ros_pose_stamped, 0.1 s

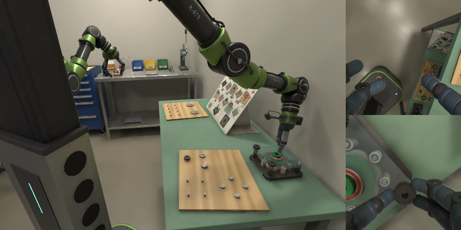R 443 -635 78, 10 -1 -99, 99 -5 10, 19, tips 0 -18 145, 12 18 146, -12 18 146. L 513 279 307, 18 3 -98, 66 -75 10, 57, tips 0 31 145, 12 -57 147, -12 -29 147. Base. Camera -345 -508 515, 82 40 -41, 42 -91 -3
right_pose: {position: {x: 0.4434, y: -0.6350, z: 0.0777}, orientation: {x: 0.725, y: 0.686, z: 0.033, w: 0.038}}
right_gripper: {position: 0.0190}
right_thumb: {thumb_x: 0.0000, thumb_y: -0.0184, thumb_z: 0.1446}
right_index: {index_x: 0.0115, index_y: 0.0176, index_z: 0.1464}
right_middle: {middle_x: -0.0115, middle_y: 0.0178, middle_z: 0.1459}
left_pose: {position: {x: 0.5125, y: 0.2794, z: 0.3071}, orientation: {x: 0.931, y: 0.355, z: 0.088, w: 0.018}}
left_gripper: {position: 0.0573}
left_thumb: {thumb_x: 0.0000, thumb_y: 0.0310, thumb_z: 0.1455}
left_index: {index_x: 0.0115, index_y: -0.0574, index_z: 0.1469}
left_middle: {middle_x: -0.0115, middle_y: -0.0294, middle_z: 0.1469}
base: {forward: 0.0000, left: 0.0000, turn_left: 0.000}

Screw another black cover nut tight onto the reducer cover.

right_pose: {position: {x: 0.4447, y: -0.6358, z: 0.0804}, orientation: {x: 0.704, y: 0.708, z: 0.039, w: 0.038}}
right_gripper: {position: 0.0041}
right_thumb: {thumb_x: 0.0000, thumb_y: -0.0104, thumb_z: 0.1426}
right_index: {index_x: 0.0115, index_y: 0.0106, index_z: 0.1444}
right_middle: {middle_x: -0.0115, middle_y: 0.0118, middle_z: 0.1449}
left_pose: {position: {x: 0.5123, y: 0.2790, z: 0.3072}, orientation: {x: 0.931, y: 0.355, z: 0.088, w: 0.018}}
left_thumb: {thumb_x: 0.0000, thumb_y: 0.0312, thumb_z: 0.1455}
left_index: {index_x: 0.0115, index_y: -0.0574, index_z: 0.1470}
left_middle: {middle_x: -0.0115, middle_y: -0.0299, middle_z: 0.1468}
base: {forward: 0.0000, left: -0.0001, turn_left: 0.000}
